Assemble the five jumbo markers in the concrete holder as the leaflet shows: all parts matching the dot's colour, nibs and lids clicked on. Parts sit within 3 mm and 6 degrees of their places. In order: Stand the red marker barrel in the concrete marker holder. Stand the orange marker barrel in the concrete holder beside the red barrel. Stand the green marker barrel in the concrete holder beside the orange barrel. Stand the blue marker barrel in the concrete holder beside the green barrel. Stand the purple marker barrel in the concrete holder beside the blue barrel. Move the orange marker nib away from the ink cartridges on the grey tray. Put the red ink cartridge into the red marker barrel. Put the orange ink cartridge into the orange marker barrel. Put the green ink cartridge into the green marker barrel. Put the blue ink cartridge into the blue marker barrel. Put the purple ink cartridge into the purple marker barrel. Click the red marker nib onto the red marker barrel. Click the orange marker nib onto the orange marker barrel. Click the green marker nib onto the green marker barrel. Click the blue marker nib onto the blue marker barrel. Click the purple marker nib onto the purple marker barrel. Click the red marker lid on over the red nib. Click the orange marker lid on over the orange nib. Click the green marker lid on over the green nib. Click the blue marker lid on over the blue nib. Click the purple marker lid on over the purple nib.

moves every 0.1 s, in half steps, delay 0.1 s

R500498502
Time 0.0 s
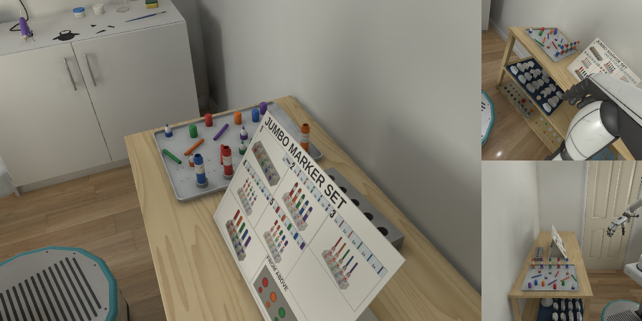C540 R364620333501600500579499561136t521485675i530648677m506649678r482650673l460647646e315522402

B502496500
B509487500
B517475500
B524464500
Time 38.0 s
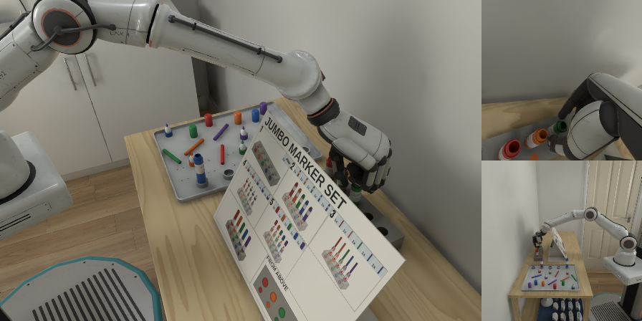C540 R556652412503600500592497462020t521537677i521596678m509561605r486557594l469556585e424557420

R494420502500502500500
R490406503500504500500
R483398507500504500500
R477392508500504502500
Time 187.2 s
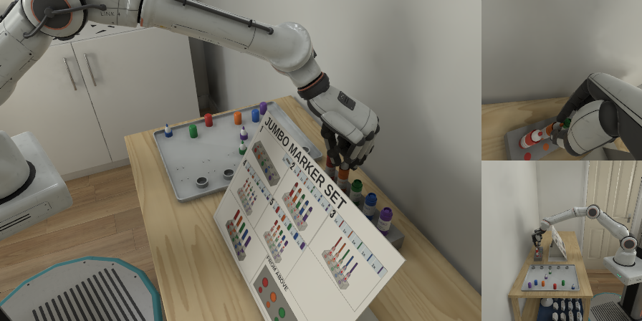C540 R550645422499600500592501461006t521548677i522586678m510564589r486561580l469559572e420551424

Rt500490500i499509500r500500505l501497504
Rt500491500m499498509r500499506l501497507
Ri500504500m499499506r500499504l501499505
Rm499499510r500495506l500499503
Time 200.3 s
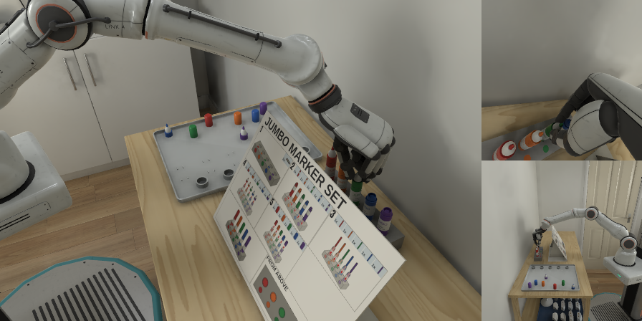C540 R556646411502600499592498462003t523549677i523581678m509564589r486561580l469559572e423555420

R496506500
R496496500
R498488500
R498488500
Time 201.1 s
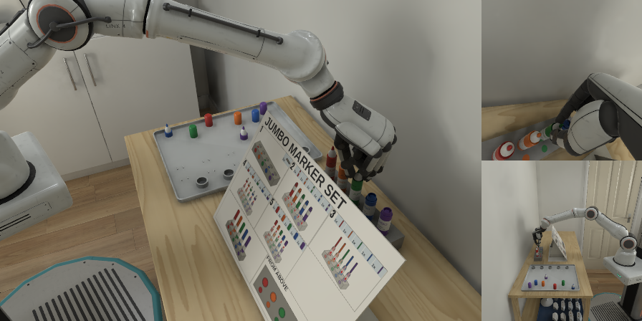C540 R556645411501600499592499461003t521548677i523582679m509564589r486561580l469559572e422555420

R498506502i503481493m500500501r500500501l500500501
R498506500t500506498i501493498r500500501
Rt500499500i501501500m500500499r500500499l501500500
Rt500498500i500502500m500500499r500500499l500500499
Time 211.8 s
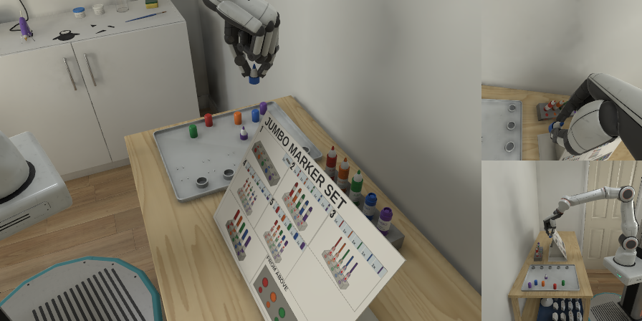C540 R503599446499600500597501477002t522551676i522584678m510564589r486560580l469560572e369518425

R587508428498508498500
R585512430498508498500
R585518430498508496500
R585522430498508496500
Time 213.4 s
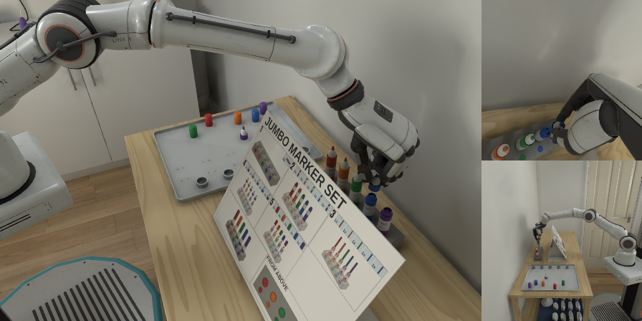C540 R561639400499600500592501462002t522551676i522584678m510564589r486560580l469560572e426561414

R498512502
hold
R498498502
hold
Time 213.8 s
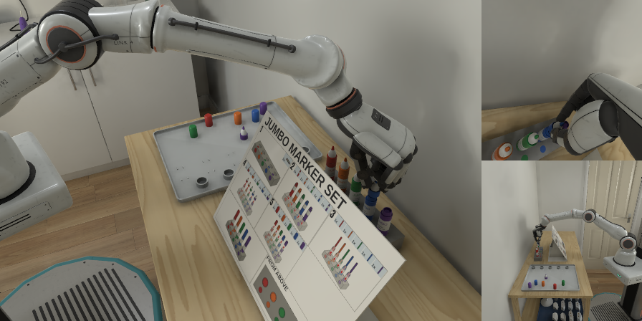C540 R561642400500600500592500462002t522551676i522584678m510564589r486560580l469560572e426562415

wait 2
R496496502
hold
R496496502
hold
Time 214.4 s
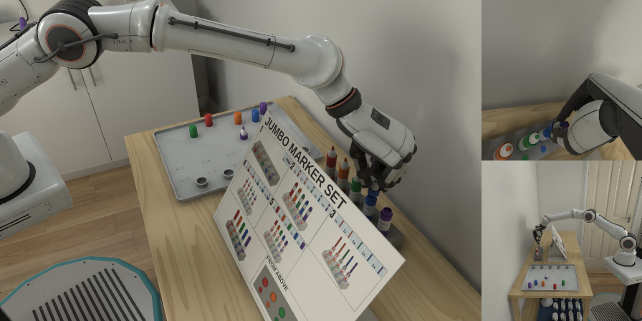C540 R561642400500600500592500462002t522551676i522584678m510564589r486560580l469560572e426561415

hold
R494500500500500498500
R494502502500500496500
R494500502
hold
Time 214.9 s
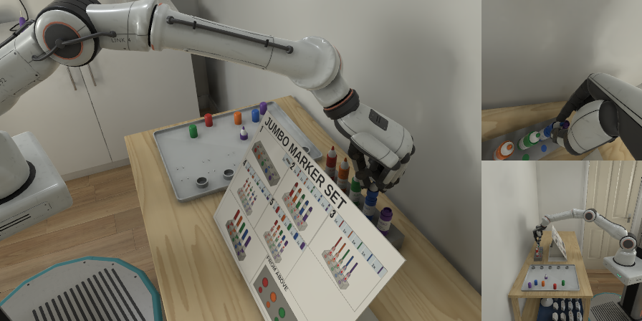C540 R561643400501600500592499462002t522551676i522584678m510564589r486560580l469560572e425560415

hold
hold
R498502500
R498506498
R498508498
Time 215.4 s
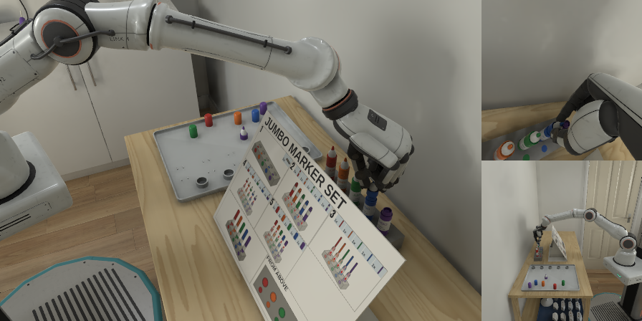C540 R560643401502600500592498462002t522551676i522584678m510564589r486560580l469560572e425560415

R498506500
hold
R496500502
hold
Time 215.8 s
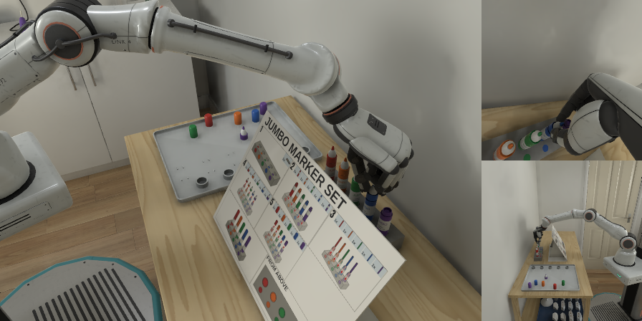C540 R561645400502600500592498462002t522551676i522584678m510564589r486560580l469560572e426561415

hold
R496506502
R496516502
R494520502
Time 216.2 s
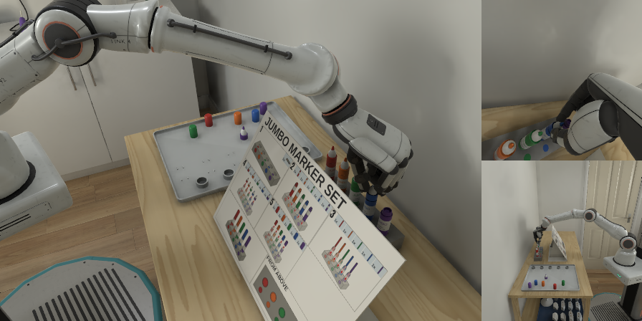C540 R560646400502600500592498462002t522551676i522584678m510564589r486560580l469560572e425560415

R492526501
R492526501t500513496i502485495r499501499
hold
R494514500
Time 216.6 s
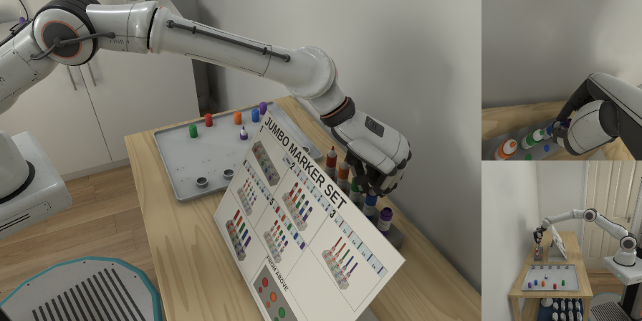C540 R560646401503600500592497462002t522551676i522585678m510564589r486560580l469560572e425560415

R496504500
R498496500
R498488500
R498488500
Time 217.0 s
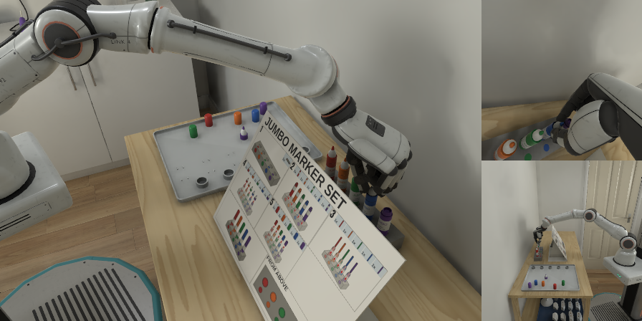C540 R560646400502600500592498462002t522551676i522585678m510564589r485561579l469560572e425560415

hold
hold
hold
R498502502t502524492i504476492m499499502r500500501l501499501
R498506502t502523492i504478492m500499501
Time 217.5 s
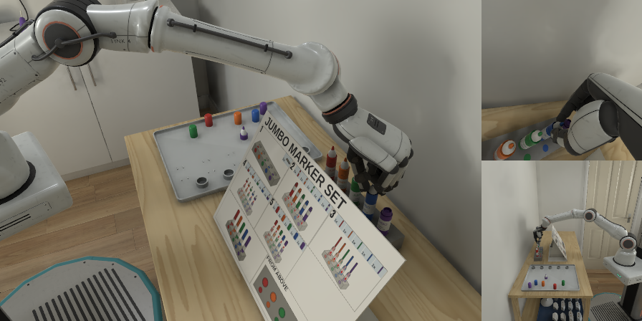C540 R560645400502600500592498462002t522551676i522584678m510564589r485561579l469560572e425560415

Rt500508498i501492498m500500501r500500499l500500501
Rt500499500i500501500m500501499r500500499l500501499
Rt500498500i500501500m500501499
Rt500498500i500502500
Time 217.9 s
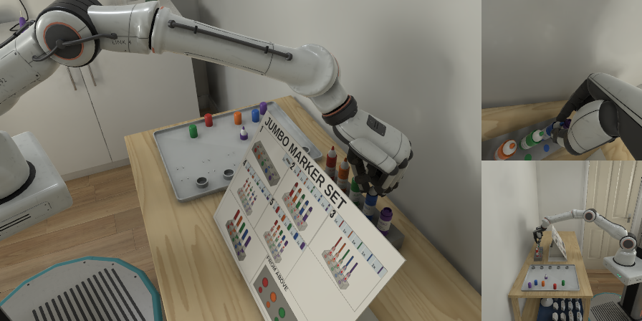C540 R561646401502600500592498462003t522551676i522585678m510564590r486560580l468560573e426561415

Rt500498500i499502500
Rt500493500i499506500m500499502r500499502l500499502
Rt500489500i499510500m500501505l500499504
Ri500507500m499499507r500498508l501497507
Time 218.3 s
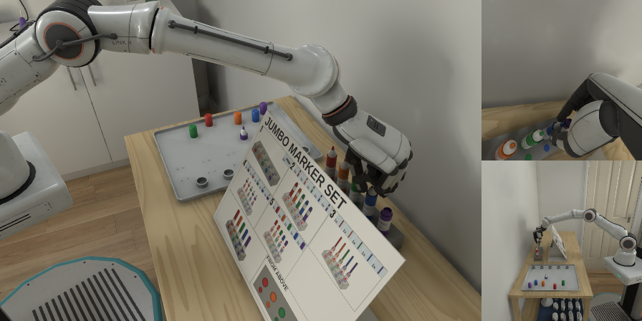C540 R561646401502600500592498462011t521545676i522590678m510564590r486560581l468559573e426561415

Ri500503500m499498511l501498504
Rr500499504l502498507
Rm500501505r500500503l501498504
Rm500500503r500500503l501498504
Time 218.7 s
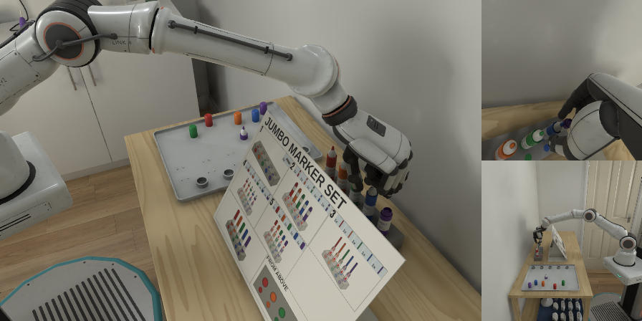C540 R561646401502600500592498462020t521538676i522596678m509562601r486558588l469556581e426561415

Rm500500503r500500503l500500502
Rr500500503l501500502
Rm500500502r500500503
hold
R496494500r500499502
R496478500
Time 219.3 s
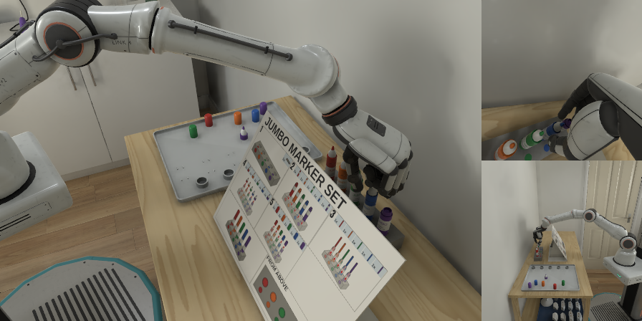C540 R561646401502600500592498462020t521538676i522596678m509562605r486558593l470555585e426561415

R496456502
R487438517498498500500
R473434536
R455448561500496500500
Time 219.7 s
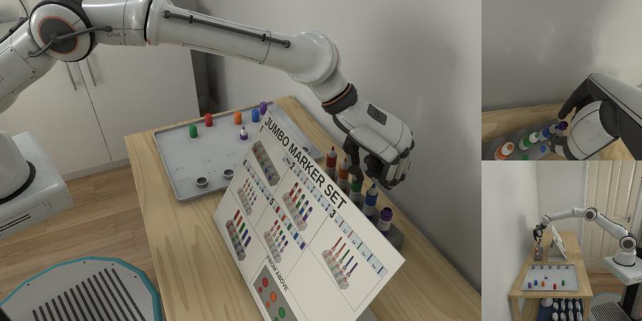C540 R559638402502600500593498462020t521538676i522596678m509562605r486557594l470555585e423557416

R440468578500494500500
R431488589500492502500
R431502591500492502500
R435514590500494502500
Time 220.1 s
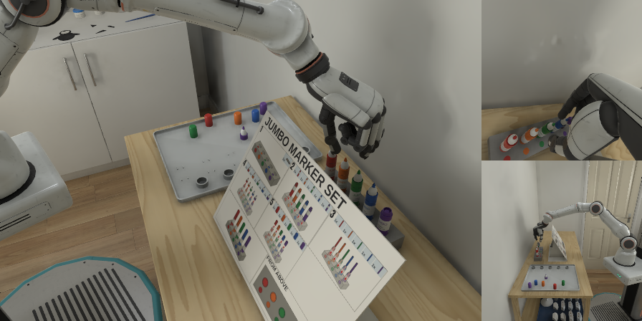C540 R548631417503600499594497466020t521538676i522596678m509562605r486557594l470555585e413543422

R433518589502492504500
R433522589502492504500
R434524587502492502500
R434528587500492502500
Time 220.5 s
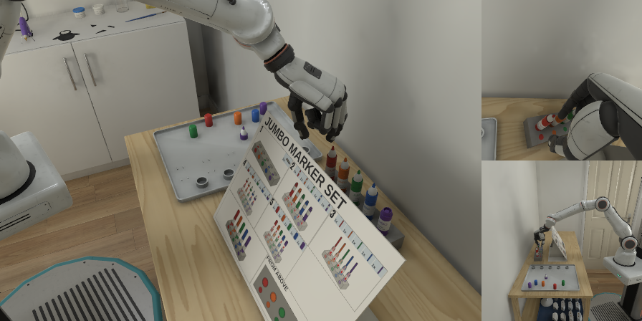C540 R534635437502600500596498471020t521538676i522596678m509562605r486557594l470555585e404535428

R434530587500492504500
R436532586502492504500
R438534584502492502500
R438534584502492502500
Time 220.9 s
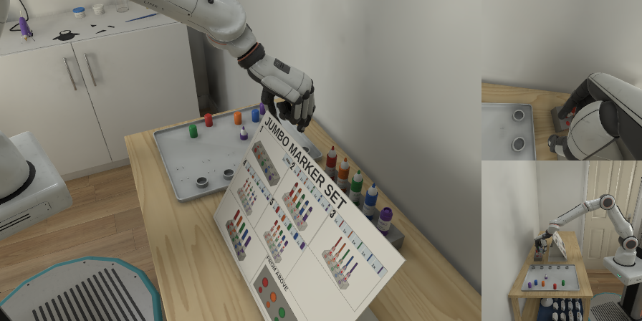C540 R520642456501600499597498476020t521538676i522596678m509562605r486557594l470555585e397531434

R438536584502492502500
R438538584502492502500
R438540582500492502500
R438542582500494502500
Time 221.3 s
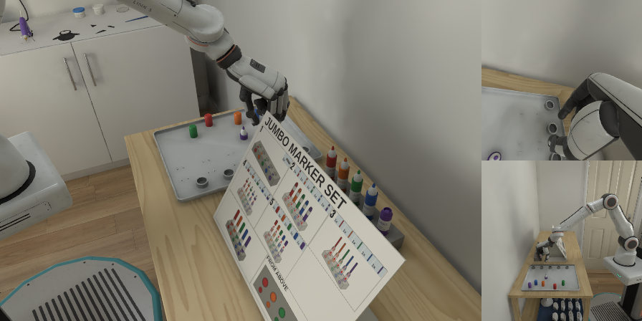C540 R507650474501600500598499482020t521538676i522596678m509562605r486557594l470555585e393530440

R442540576502494502500
R452532561
R467522542
R482512521502498502500
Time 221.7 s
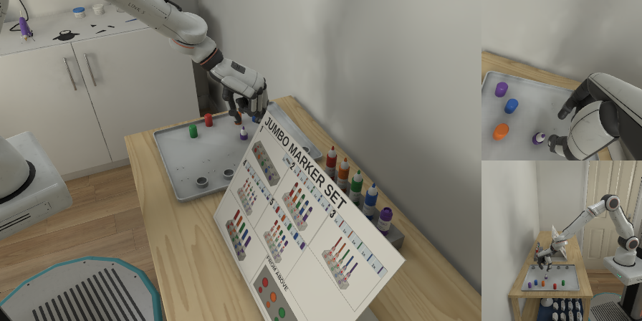C540 R495658491501600499599499486020t521538676i522596678m509562605r486557594l470555585e392532447

R494504506
hold
R498498498500500500500
hold
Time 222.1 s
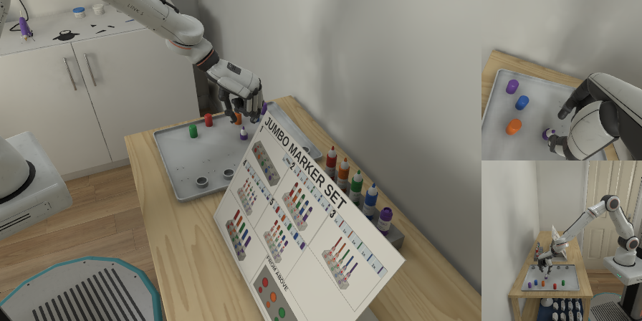C540 R493660494500600500599500487020t521538676i522596678m509562605r486557594l470555585e392532448

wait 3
R500498498
R500498496
hold
R500498498
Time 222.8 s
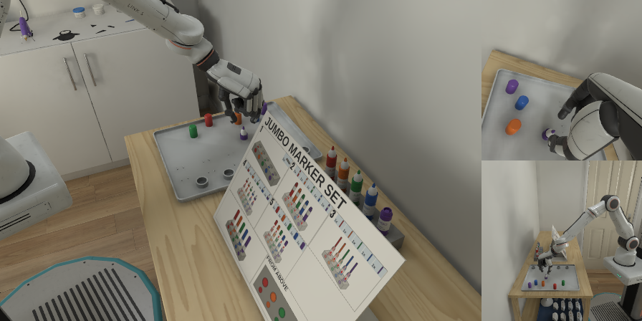C540 R493660493500600500599500487020t521538676i522596678m509562605r486557594l470555585e392532448

hold
hold
R496522496
R494544494
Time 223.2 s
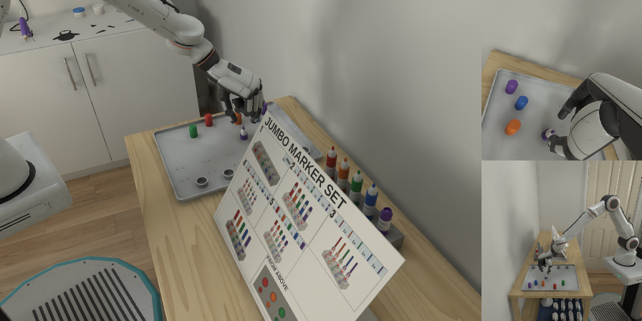C540 R493660493500600500599500487020t521538676i522596678m509562605r486557594l470555585e392532448

R496548494
R498536498
R498520498
hold
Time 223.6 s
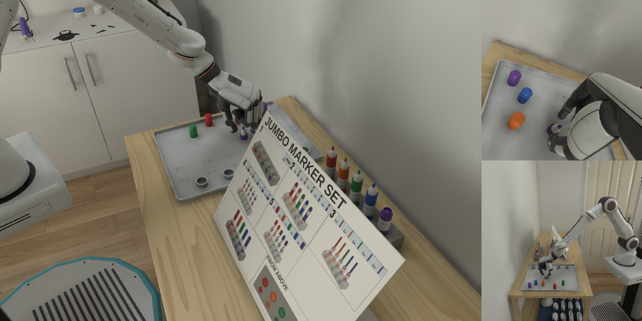C540 R493669493500600500599500487020t521538676i522596678m509562605r486557594l470555585e395535450

hold
Rt500502500i500497500
Rt500504500i500495500
Ri500495500
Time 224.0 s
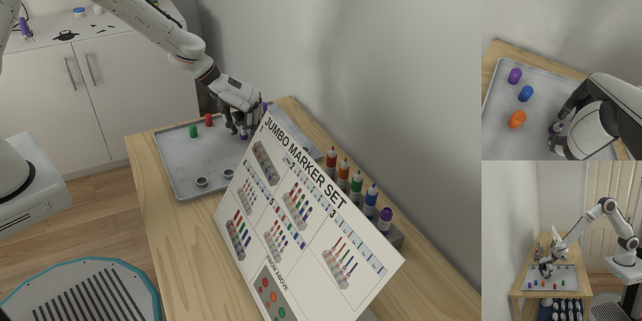C540 R493670492500600500599500487018t521539676i522595678m509562605r486557594l470555585e396536451

Rt500504500i500494500
Rt500503500i500494500
Rt500503500i500494500
Rt500503500i501494500
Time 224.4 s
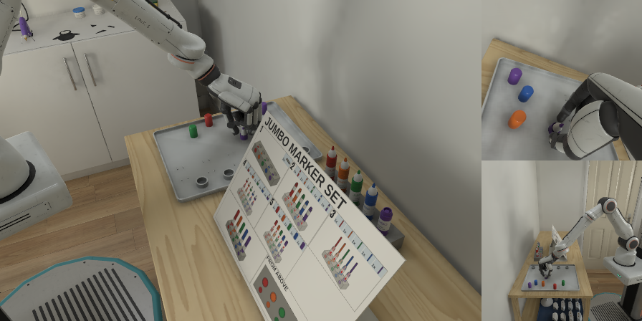C540 R493670492500600500599500487010t522543676i522587678m509562605r486557594l470555585e396536451

Rt500504500i501494500
Ri501494500
Rt500499500i500498499
Rt500504499i500494498m500500499r500501499l500500499
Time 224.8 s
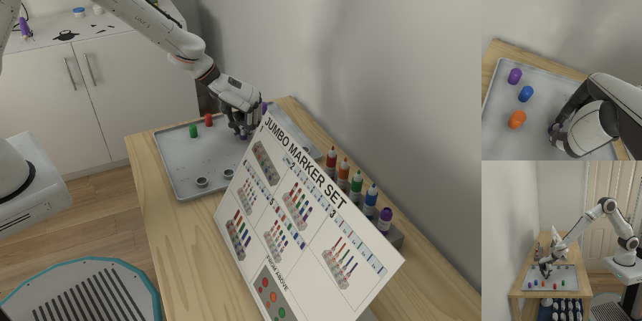C540 R493670492500600500599500487005t522546677i523582679m509562605r486557594l470555585e396536451

Rt500509497i501491496m500500496r500500496l500500496
Rt501513496i502489496m500500495r500500496l501501496
Rm500500495r500500496l501501496
Rt501512497i502489497m500500495r500500496l501501496
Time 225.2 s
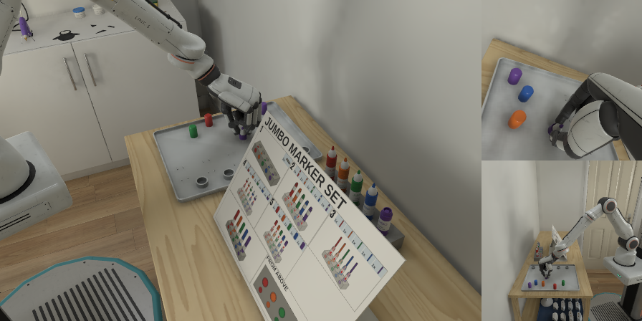C540 R493670492500600500599500487003t522547676i523580678m509562601r486557590l470556581e396536451

Rm500500496r500500496
Rm500500496r500501496l501501497
R498494498t502513497i502487496m500500496r500501496l500501497
R498476498i502486495m500500496r500501496l500501497
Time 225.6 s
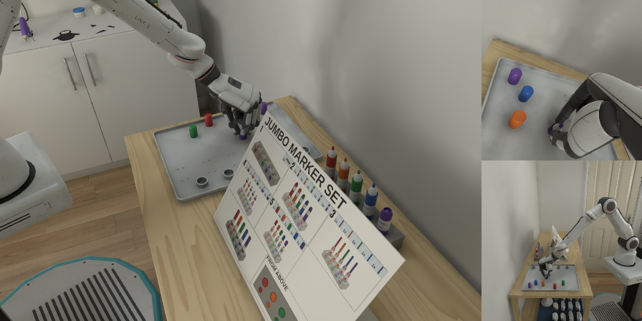C540 R493670492500600500599500487003t521547676i523580678m509562596r486557585l470557577e396536451

R498452496t502514496m500500496r499501496l500501497
R499424492500502500500t501514496m500501496
R497408486r499502498l500501498
R501394480500502500500
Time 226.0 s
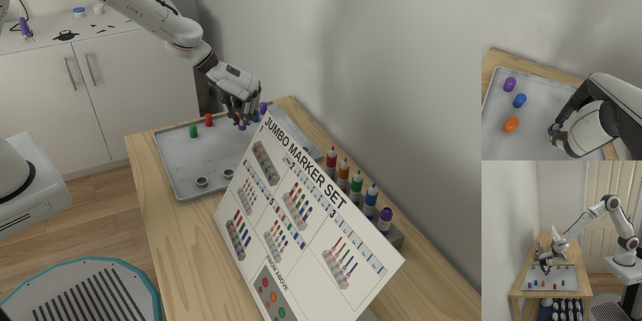C540 R493658491501600500599499486004t522547676i523580678m509563591r486558581l469558573e391532448

R504392472500504500500
R509392465m500501499r500502499
R511396459500504502500
R518398449
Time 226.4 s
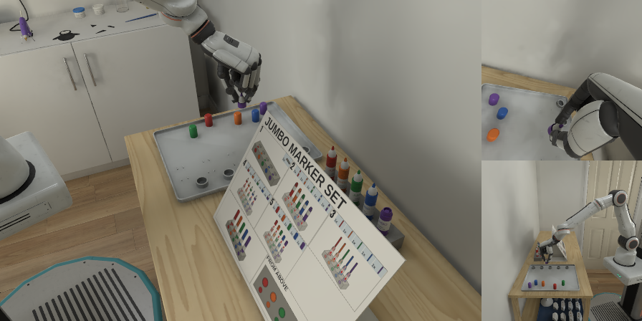C540 R494635485501600500599499484004t522547676i523580678m509564589r486560580l469559572e382524440

R522402443498504500500
R527406436498504500500
R529414434500504500500
R533418426500506500500
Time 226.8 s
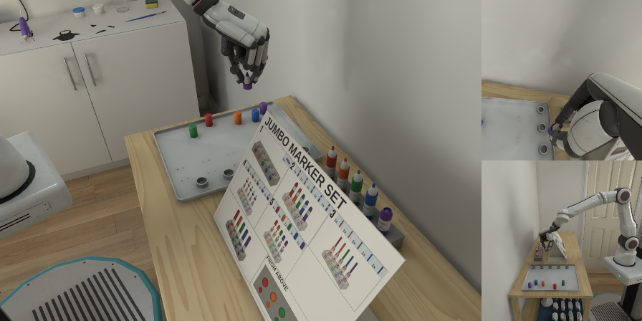C540 R499615473501600500598499481004t521547676i523580678m509565589r486561580l469559572e376521433

R536428422
R540434419498506500500
R542440415498506500500
R545448411500506500500
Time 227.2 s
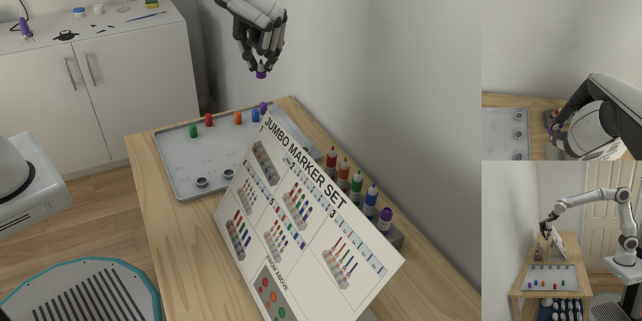C540 R507599456501600500597499477004t521547676i523580678m509565589r486561580l469559572e375520429

R547456411500506498500
R553462406498506498500
R555470406498504498500
R555482406498504498500
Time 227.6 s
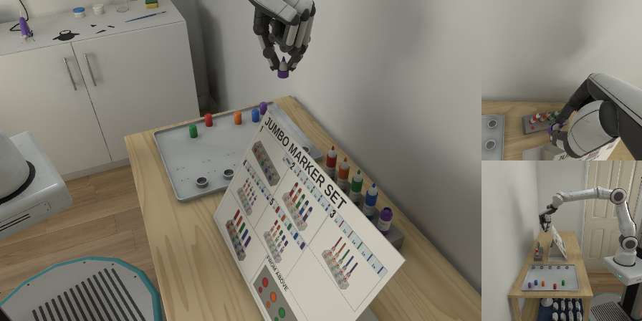C540 R519590436501600500596499473004t521547676i523580678m509565589r486561580l469559572e381522425

R557488406500506498500
R559500408500506498500
R561510410498506498500
R560522414498506498500
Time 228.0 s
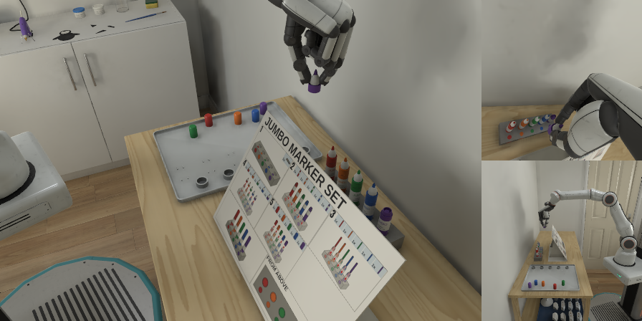C540 R532589416500600500595500470004t521547676i523580678m509565589r486561580l469559572e393528421

R562532416498506496500
R562546422
R561558432498504496500
R558570444498506496500
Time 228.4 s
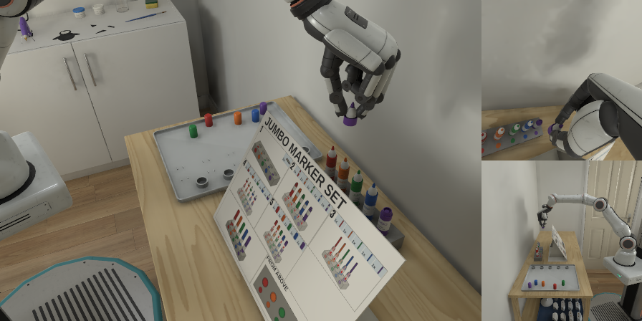C540 R546598398501600500594499467004t521547676i523580678m509565589r486561580l469559572e408538415

R555580456t503514496i502487496
R550588468500504496500
R548596477500504496500
R543600491498504496500
